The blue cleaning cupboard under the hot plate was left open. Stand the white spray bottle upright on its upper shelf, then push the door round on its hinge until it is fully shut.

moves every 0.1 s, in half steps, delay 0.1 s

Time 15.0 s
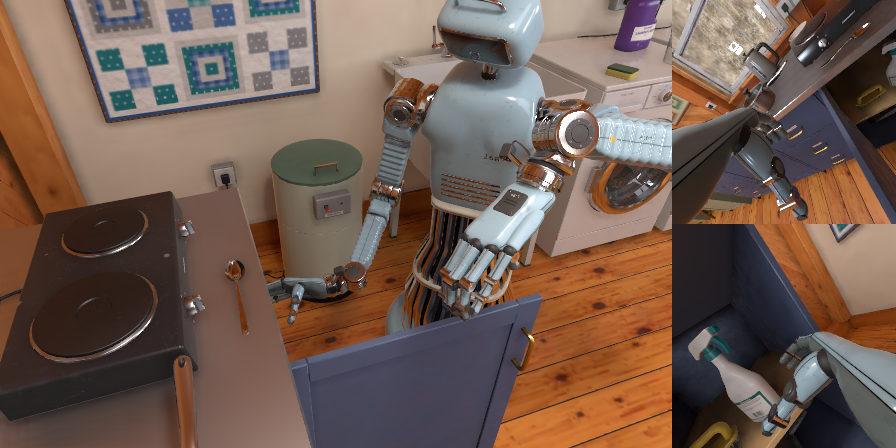C537 R454734470457527414411500545100t516531629i525647627m506647627r488647623l473650606e535692551 L554629379519598492583488554108t516477626i525345627m506345627r489344622l472344603e651593412

R516488594499504503500 L516592497500516494500
R506488597498504501500 L512592498498516494500
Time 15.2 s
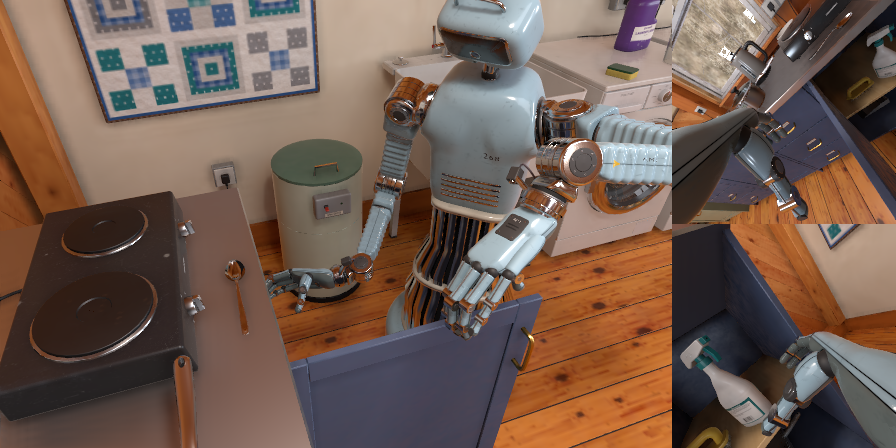C537 R457733479455527415412500547100t516531629i525647627m506647627r488647623l473650606e538690559 L556639378521597491586486548108t516477626i525345627m506345627r489344622l472344603e654597412

R502488596498506501500 L507592502498516494500
R502488596499506503500 L506592506500514494500e503530497
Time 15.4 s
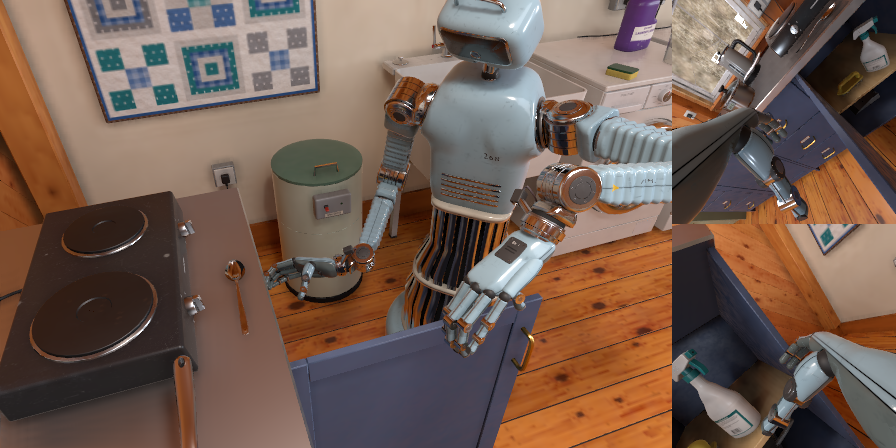C537 R458732490454526415412500548100t516531629i525647627m506647627r488647623l473650606e541686567 L558649378523597489589484543108t516477626i525345627m506345627r489344622l472344603e655601412

R504488596501506502500 L501592510500514494500e496530495
R502488592500506500500 L497588511499514496500e496534495
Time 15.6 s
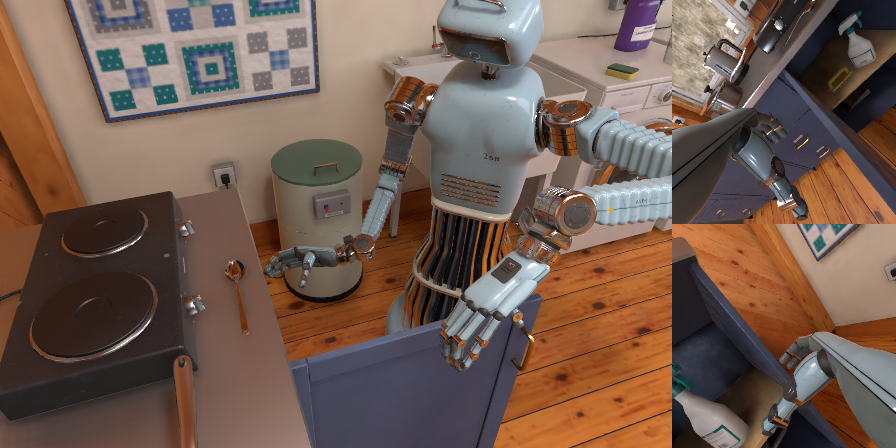C537 R458730501452526416413500550100t516531629i525647627m506647627r488647623l473650606e543683574 L559659378525596487591482538108t516477626i525345627m506345627r489344622l472344603e655604412

R502490577 L497576511499510496500
R501492563498504501500 L499560509499508496500
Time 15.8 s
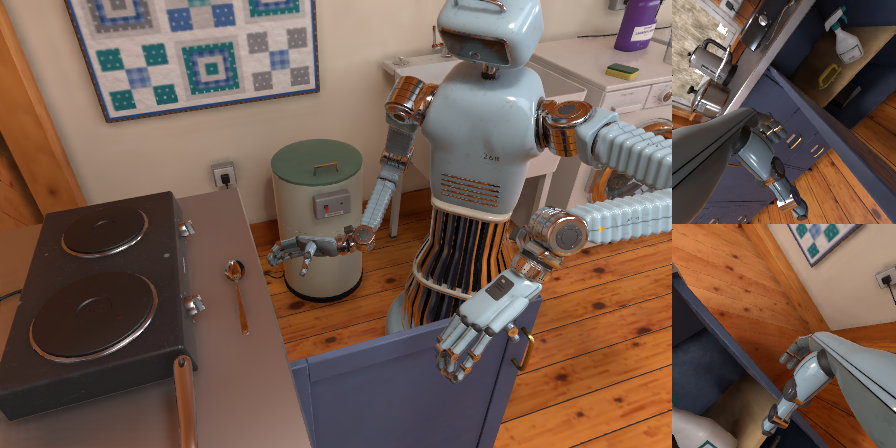C537 R458729511450526418415500552100t516531629i525647627m506647627r488647623l473650606e545678580 L558669380526596486592480533108t516477626i525345627m506345627r489344622l472344603e655608411

R500494546 L498542507499506498500
R502496531501502502500 L497530505
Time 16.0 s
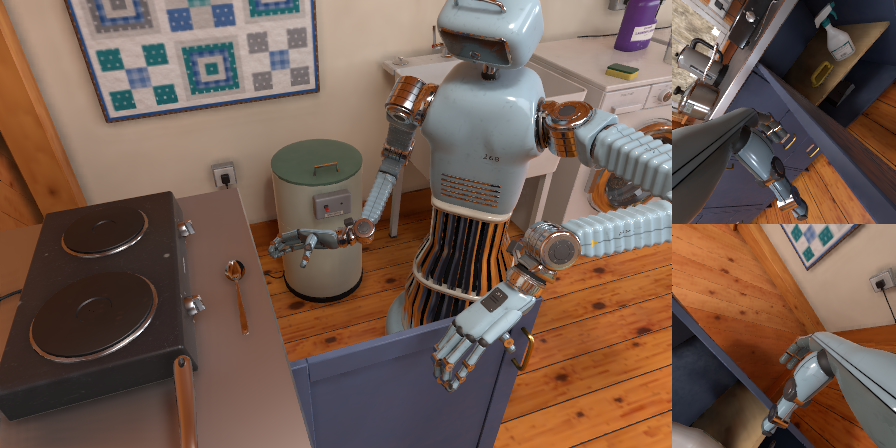C537 R458728518449526418415500553100t516531629i525647627m506647627r488647623l473650606e546675584 L558676381527595484593479530108t516477626i525345627m506345627r489344622l472344603e654611410

R501498516 L501516502500502500500
hold
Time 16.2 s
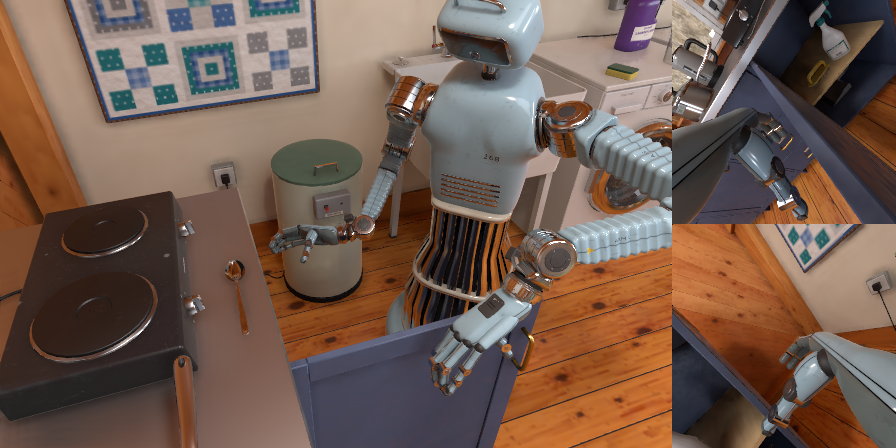C537 R459727522448526418415500553100t516531629i525647627m506647627r488647623l473650606e546673586 L558680381527595484593478529108t516477626i525345627m506345627r489344622l472344603e653613410

L500498500
hold
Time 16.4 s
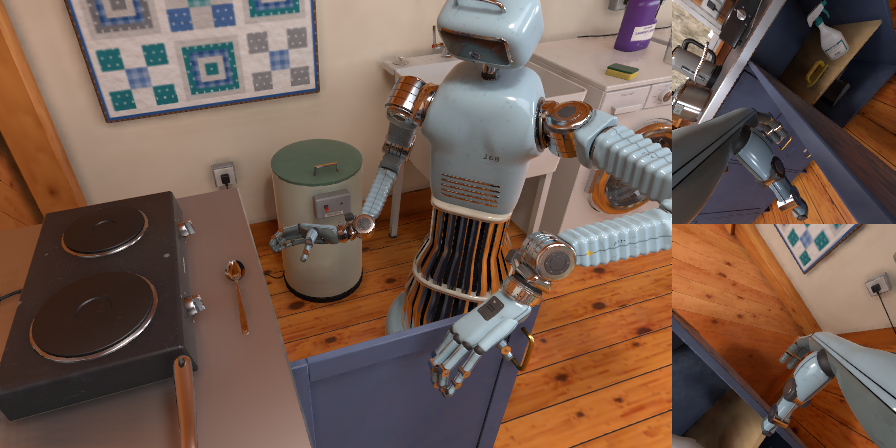C537 R459727523448526418416500554100t516531629i525647627m506647627r488647623l473650606e546673586 L558681381527595484594478528108t516477626i525345627m506345627r489344622l472344603e654613410

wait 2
L500498500
R499502498e492498502
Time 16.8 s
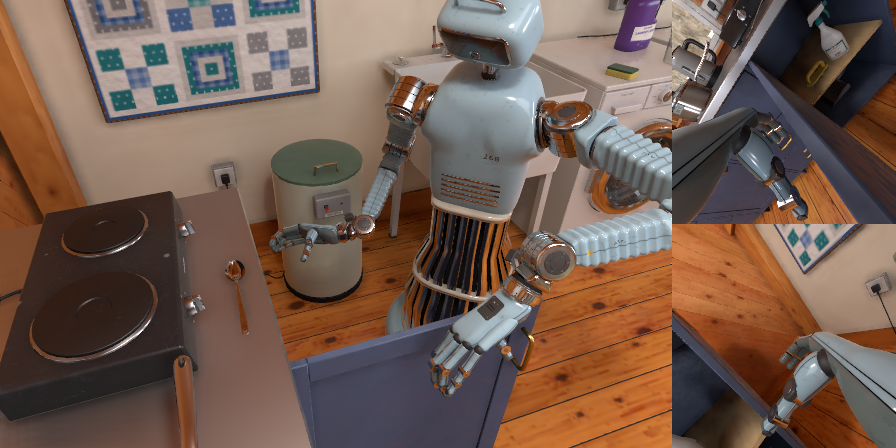C537 R459727523448526419416500554100t516531629i525647627m506647627r488647623l473650606e546673586 L558681381527595484594478528108t516477626i525345627m506345627r489344622l472344603e654613410

L500498500
hold
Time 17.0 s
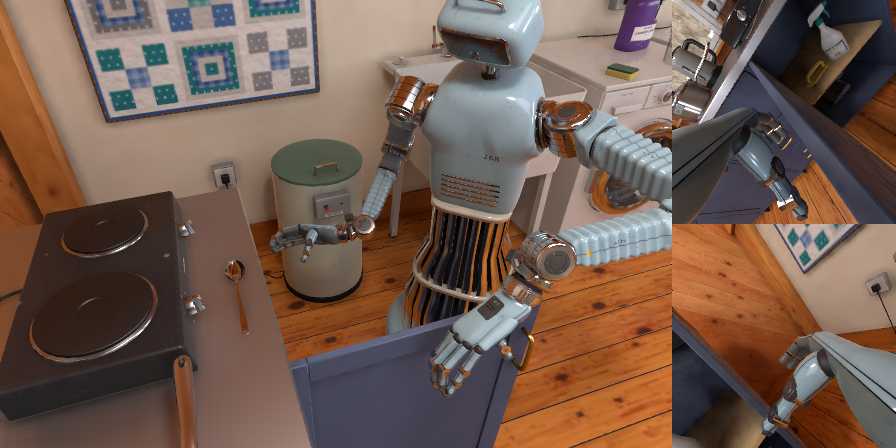C537 R459728522448526418416500554100t516531629i525647627m506647627r488647623l473650606e546673586 L558680381527595484594478528108t516477626i525345627m506345627r489344622l472344603e654613410

hold
L497500516502498499500
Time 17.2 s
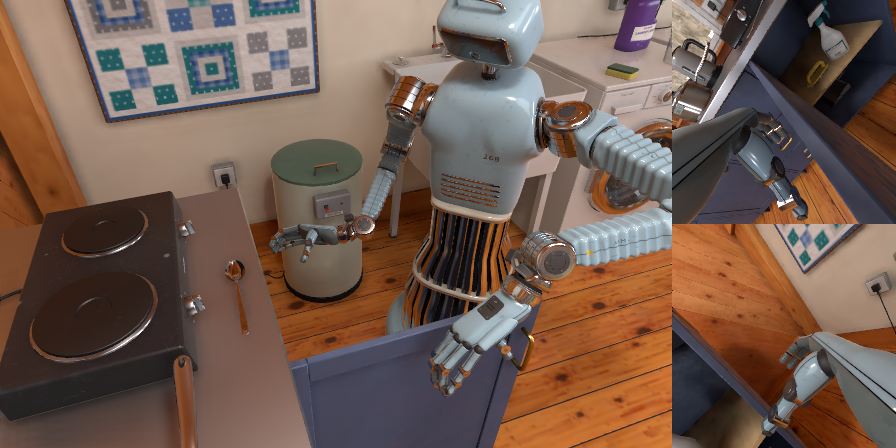C537 R459728522448526418416500554100t516531629i525647627m506647627r488647623l473650606e545673586 L558680381527595484594478528108t516477626i525345627m506345627r489344622l472344603e653613410

L491500530
L488500540504500499500
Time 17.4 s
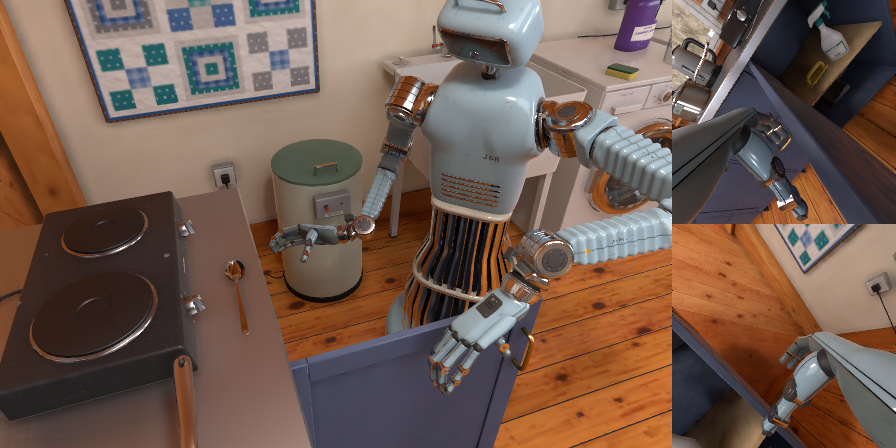C537 R459728522448526419416500554100t516531629i525647627m506647627r488647623l473650606e545673586 L557680383527595485593478529108t516477626i525345627m506345627r489344622l472344603e653613410

L485500545510498497500
L481498552516496497500
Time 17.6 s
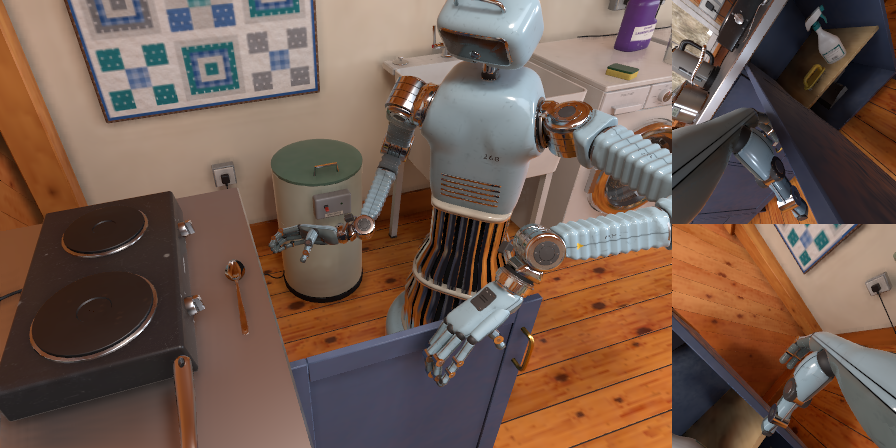C537 R459728522448526419416500554100t516531629i525647627m506647627r488647623l473650606e545673586 L556680388528595487593477528108t516477626i525345627m506345627r489344622l472344603e653614410

L474496563522494495500
L468496569525490494500
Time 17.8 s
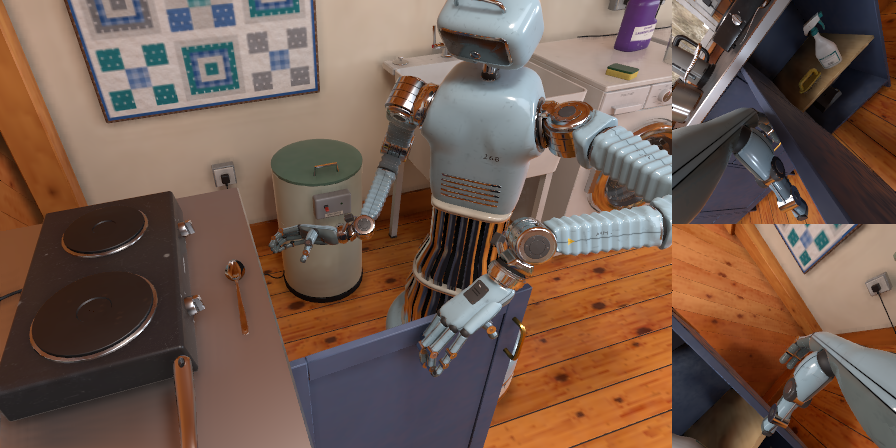C537 R459728522448526419416500554100t516531629i525647627m506647627r488647623l473650606e545673586 L554680394529596494592474529108t516477626i525345627m506345627r489344622l472344603e651614409

L463498573525488494500e447500486
L456500573523488494500
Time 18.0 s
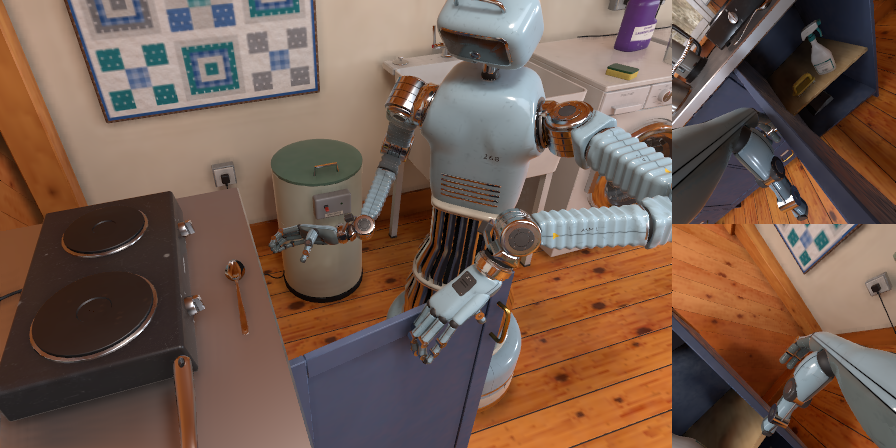C537 R459728522448526419416500554100t516531629i525647627m506647627r488647623l473650606e545673586 L550680403531595505590468530108t516477626i525345627m506345627r489344622l472344603e646615408

L451500570523486494500
L448500567522484495500
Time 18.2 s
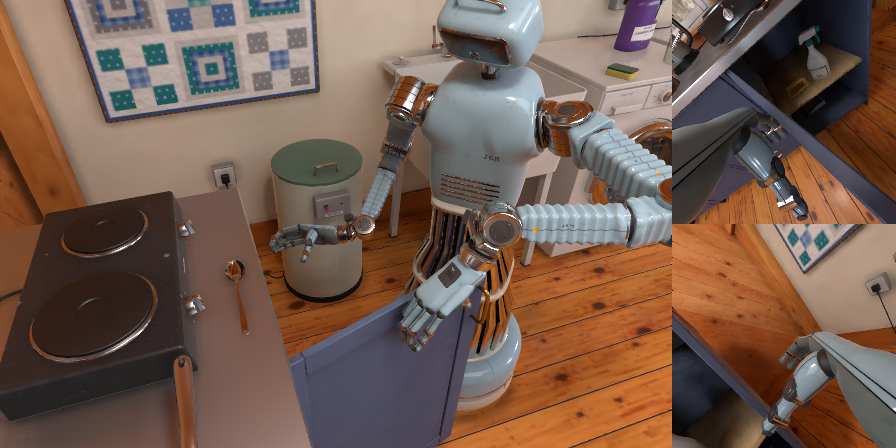C537 R459728522448526419416500554100t516531629i525647627m506647627r488647623l473650606e545673586 L545680411533593515588464531108t516477626i525345627m506345627r489344622l472344603e640615406

L445500564520484498500
L440502562516484499500
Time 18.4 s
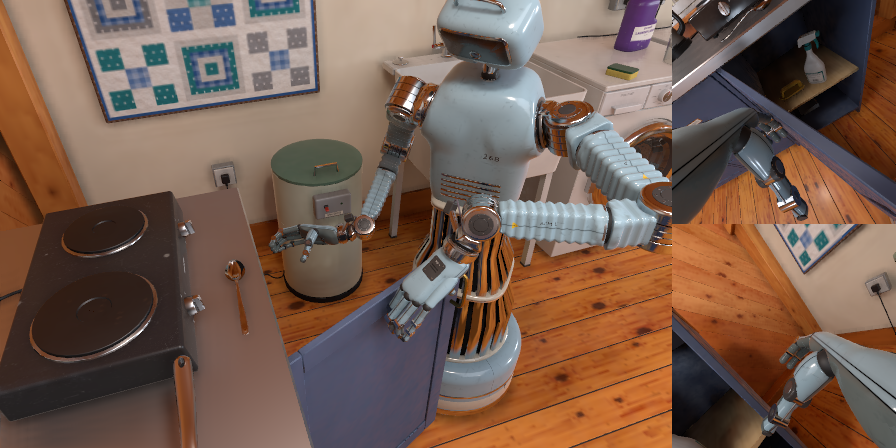C537 R459728522448526419416500554100t516531629i525647627m506647627r488647623l473650606e545673586 L539680419534591525585459534108t516477626i525345627m506345627r489344622l472344603e632616405

L437504558517482501500
L436504555516480503500e436516504
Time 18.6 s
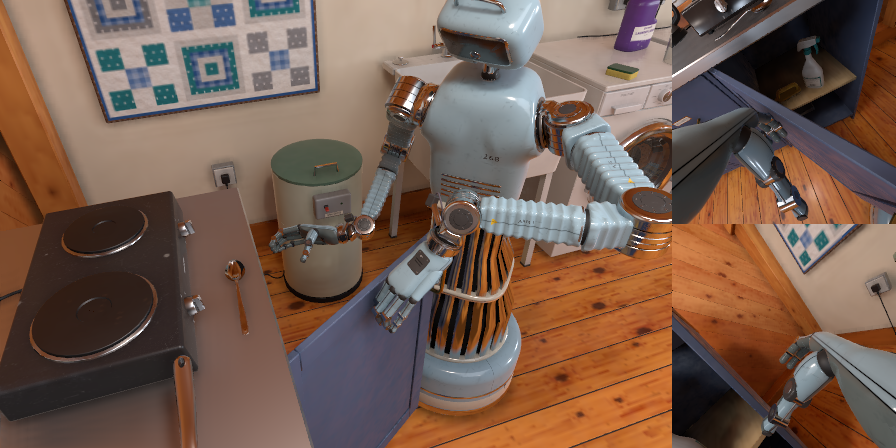C537 R459728522448526419416500554100t516531629i525647627m506647627r488647623l473650606e545673586 L532680426532589533582457537108t516477626i525345627m506345627r489344622l472344603e625619405

L434504551515482506500e437516508
L431506548516482510500e442524510
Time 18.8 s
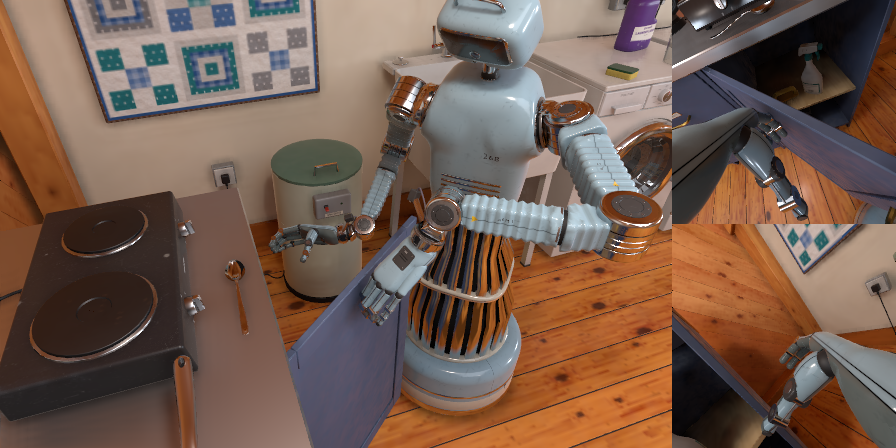C537 R459728522448526419416500554100t516531629i525647627m506647627r488647623l473650606e545673586 L525680433528587541580455540108t516477626i525345627m506345627r489344622l472344603e617620405

L428508542516480512500
L426508537517480513500
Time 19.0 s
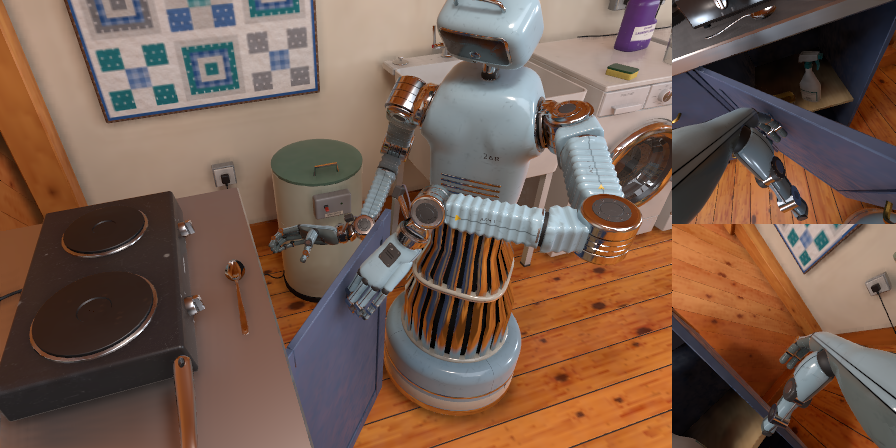C537 R459728522448526419416500554100t516531629i525647627m506647627r488647623l473650606e545673586 L517681438522585548578455543108t516477626i525345627m506345627r489344622l472344603e610623406

R501498502 L424508533518480515500
L423510527518478517500
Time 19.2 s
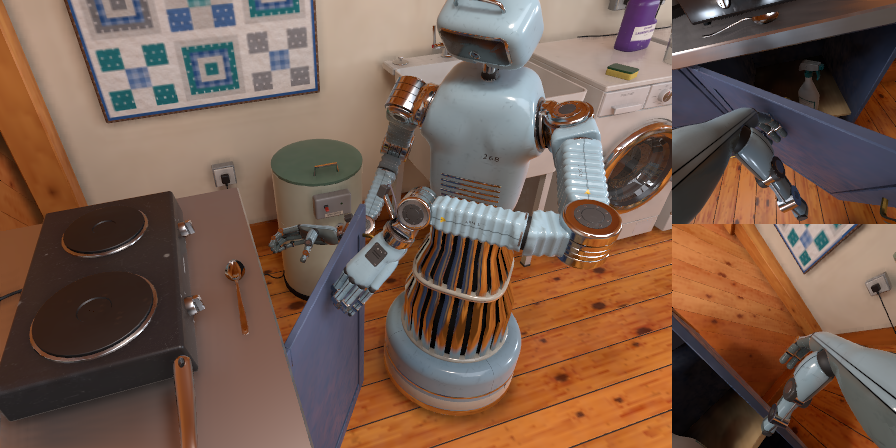C537 R459728522448526419416500554100t516531629i525647627m506647627r488647623l473650606e545673586 L508682442514582555577456546108t516477626i525345627m506345627r489344622l472344603e604627408

L423512521519478519500
L423512515518480524500
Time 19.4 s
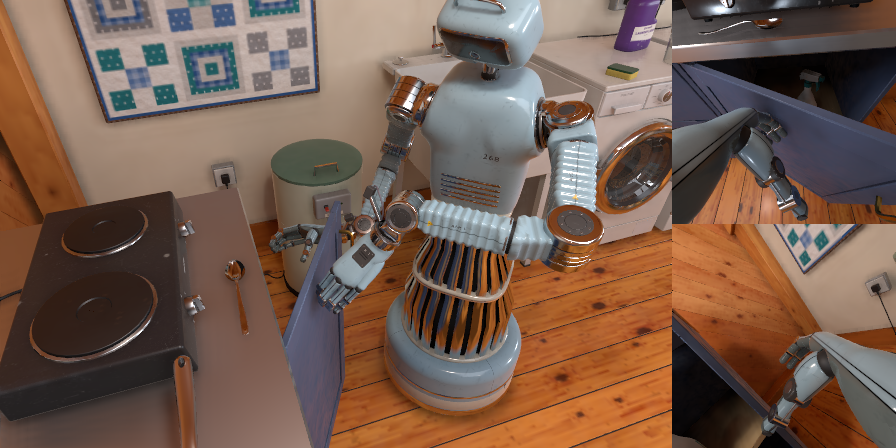C537 R459728522448526419416500554100t516531629i525647627m506647627r488647623l473650606e546673587 L499683446504578562575457549108t516477626i525345628m506345627r489344622l472344603e599631411

L425512510519480525500e476544524
L432512503521482525500
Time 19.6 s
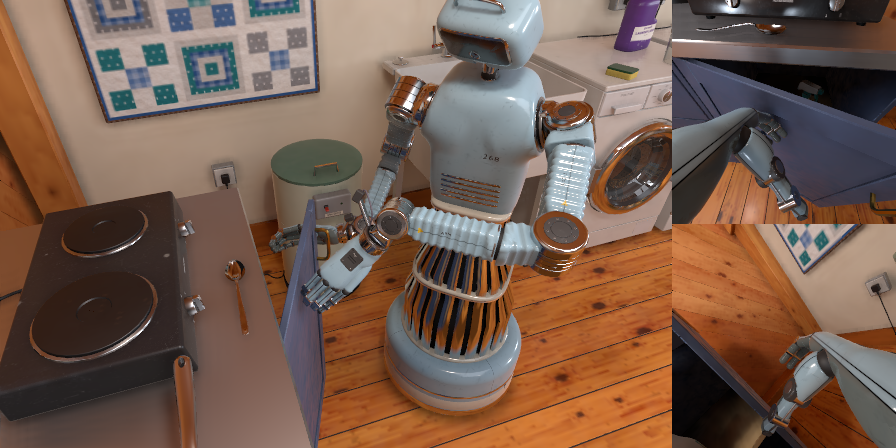C537 R459728522448526419416500554100t516531629i525647627m506647627r488647623l473650606e546673587 L490684447493573568575459552108t516477626i525345627m506345627r489344622l472344603e596636413

L439512499518484524500
L449512493516486522500
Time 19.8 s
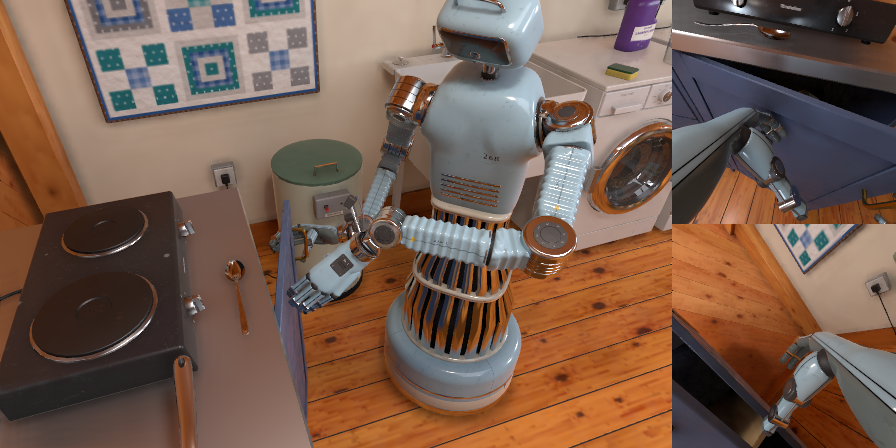C537 R459728523448526419416500554100t516531629i525647627m506647627r488647623l473650606e546673587 L482685448483567573575461553108t516477626i525345627m506345627r489344622l472344603e593641416

L458510493513488521500
L464510493512490517500
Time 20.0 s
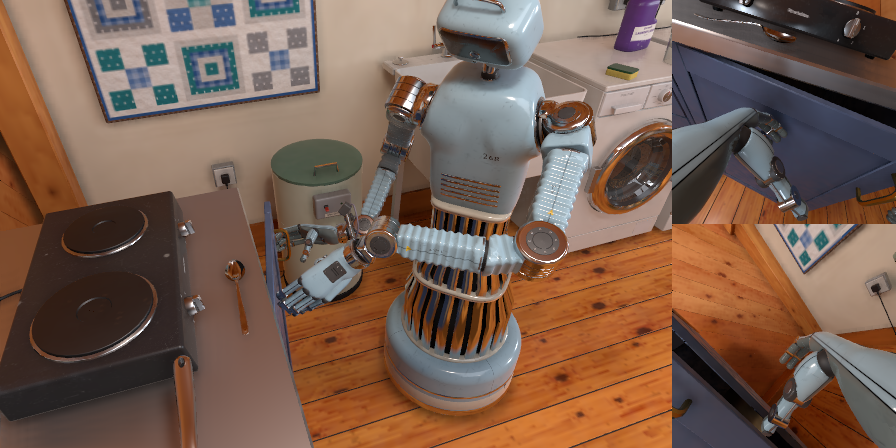C537 R459728522448526419416500554100t516531629i525647627m506647627r488647623l473650606e546673587 L476686448475561575576464554108t516477626i525345627m506345627r489344622l472344603e591645419

L470510493511490515500
L476508491509492514500
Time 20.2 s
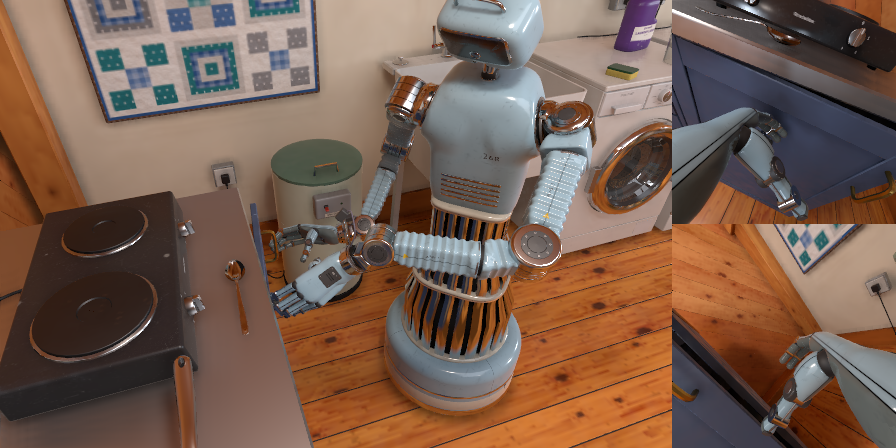C537 R459728522448526419416500554100t516531629i525647627m506647627r488647623l473650606e546673587 L471687447469555577576466555108t516477626i525345627m506345627r489344622l472344603e590649421

L480504492506494511500
L485504494505496509500
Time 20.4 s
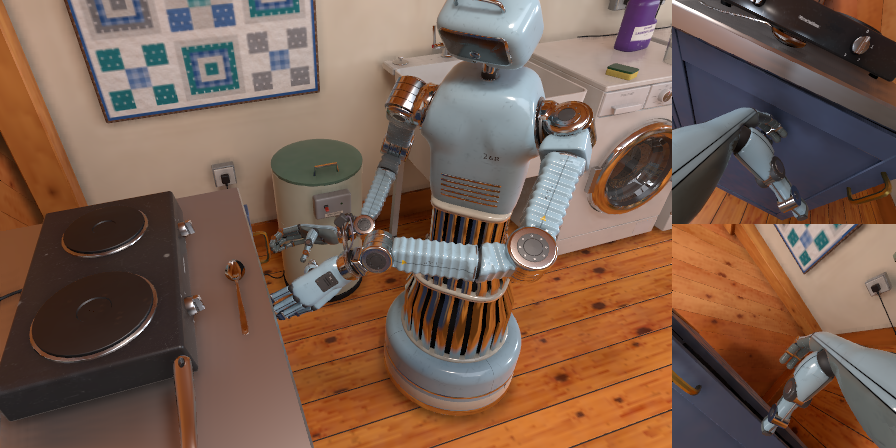C537 R459728522448526419416500554100t516531629i525647627m506647627r488647623l473650606e546673587 L469688447464551578576467556108t516477626i525345627m506345627r489344622l472344603e590651423

L489504497504496507500
L493502498
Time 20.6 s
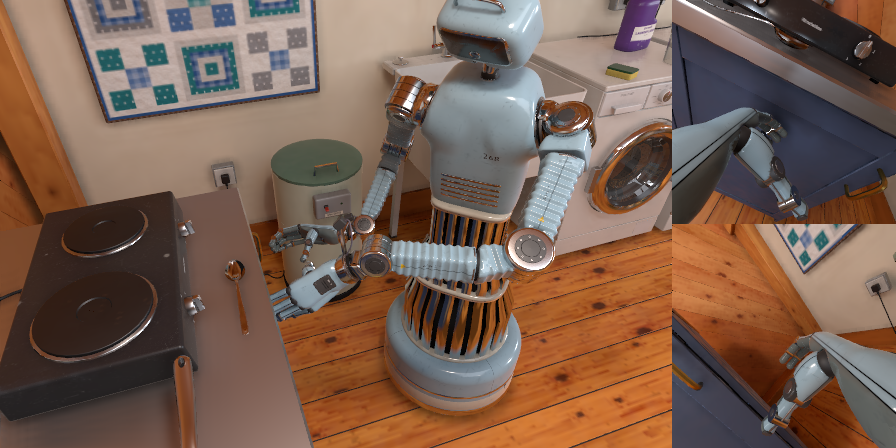C537 R459728522448526419416500554100t516531629i525647627m506647627r488647623l473650606e546673587 L467688446462548579577469556108t516477626i525345627m506345627r489344622l472344603e589653425

hold
hold
